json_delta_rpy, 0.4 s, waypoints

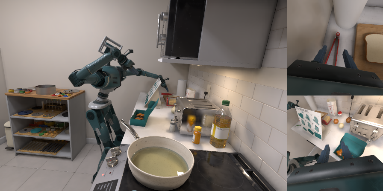R 404 -317 370, 49 62 -62, 79 -61 1, 36. L 585 659 77, 52 30 -80, 20 -95 -22, 52. Base. Camera 720 -1366 470, -22 95 -24, 97 24 6

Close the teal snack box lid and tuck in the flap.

{"right": {"position": {"x": -0.2, "y": 0.1, "z": 0.2}}, "left": {"position": {"x": -58.9, "y": -29.9, "z": 24.1}, "rotation": {"roll": -6.1, "pitch": 4.6, "yaw": -3.4}, "grip": 0.69}, "base": {"forward": 0.0, "left": -0.1, "turn_left": 0.0}}
